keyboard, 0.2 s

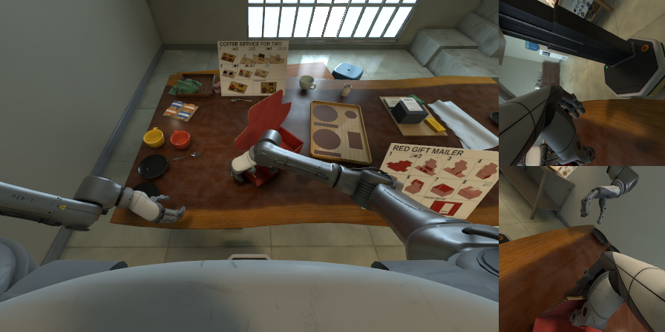R -31 692 383, 0 100 9, -97 2 -23, 26, tips 12 13 134, 25 54 135, 6 57 135, -11 56 131. L -288 646 233, 35 79 50, -74 -10 67, 64, tips 12 -11 134, 25 -91 135, 7 -91 135, -11 -92 131. Base. Head 0 57. Camera 756, 0 84 54, 100 0 0

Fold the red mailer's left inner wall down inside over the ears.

R> a10 r2 w1 x11 thumb 2 13 -1 index -1 -5 -2 middle 0 2 -1 ring 0 -5 0 L> x1
